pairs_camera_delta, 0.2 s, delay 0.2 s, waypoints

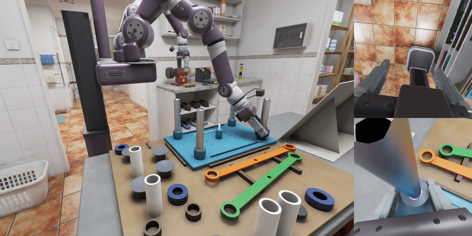R 350 48 672, 63 77 -7, -46 30 -83, 57. L 40 -335 1147, 2 95 32, 43 28 -86, 94. Base. Camera 1192, -2 -95 -32

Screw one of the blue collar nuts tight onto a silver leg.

R: position x=-17 y=+2 z=-2 rotation rx=+0.0 ry=+0.5 rz=+0.4 grip=-1 | L: position x=-1 y=+0 z=+2 rotation rx=-0.1 ry=+0.0 rz=-0.1
